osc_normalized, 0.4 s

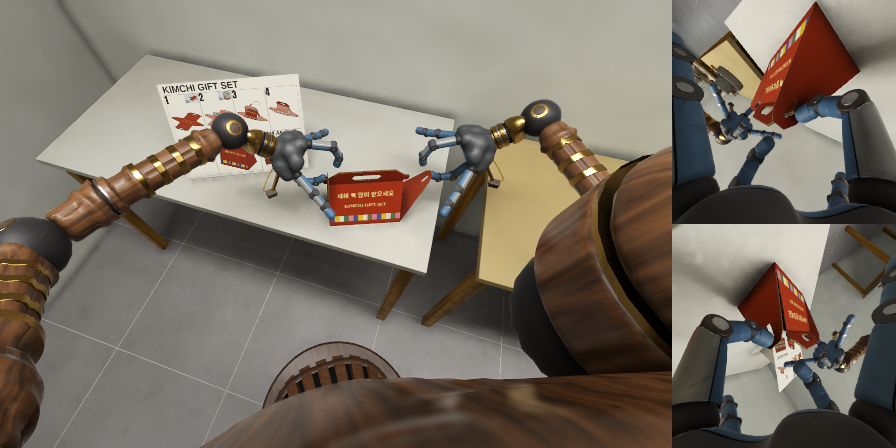R 543 -428 962, 19 78 -59, 14 58 81, 47, tips 0 -33 165, 146 0 157, 0 34 163, -143 0 160. L 615 -179 964, -20 -79 -57, 13 56 -82, 48, tips 0 34 164, 144 0 159, 0 -33 163, -145 0 159. Base. Camera 99 -24 1622, 47 -15 -87, -31 -95 0

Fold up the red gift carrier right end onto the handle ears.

[0.135, 0.244, 0.001, 0.016, 0.000, 0.000, 0.50, 0.000, -0.008, -0.004, 0.000, 0.000, 0.000, 0.000, 0.000, 0.000, 0.000, 0.000, 0.000, 0.000, 0.000, 0.000, 0.000, 0.000, 0.000, 0.51, 0.000, -0.008, -0.007, 0.000, 0.000, 0.000, 0.000, 0.000, 0.000, 0.000, 0.000, 0.000, 0.000, 0.000, 0.000]
